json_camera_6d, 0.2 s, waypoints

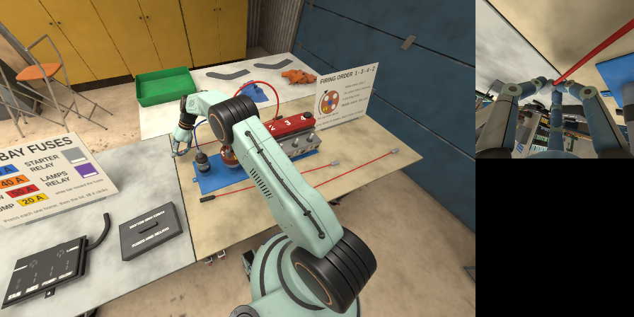R -296 -27 786, -40 77 50, 69 61 -39, 11, tips 0 -23 149, 8 6 146, -4 7 143. Base. Head -20 55. Camera 697, 0 -57 -82
{"arm": {"position": [-0.296, -0.027, 0.786], "rotation": [0.605, -0.187, 0.774, 0.690, 0.608, -0.392], "gripper": 0.011, "thumb": [0.000, -0.023, 0.149], "index": [0.008, 0.006, 0.146], "middle": [-0.004, 0.007, 0.143]}, "base": [0.000, 0.000, 0.000], "head": [-0.348, 0.959]}

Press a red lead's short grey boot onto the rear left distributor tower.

{"arm": {"position": [-0.319, -0.040, 0.773], "rotation": [0.576, -0.266, 0.773, 0.684, 0.675, -0.278], "gripper": 0.000, "thumb": [0.000, -0.002, 0.139], "index": [-0.006, -0.005, 0.135], "middle": [0.009, -0.010, 0.130]}, "base": [0.000, 0.000, 0.000], "head": [-0.348, 0.959]}
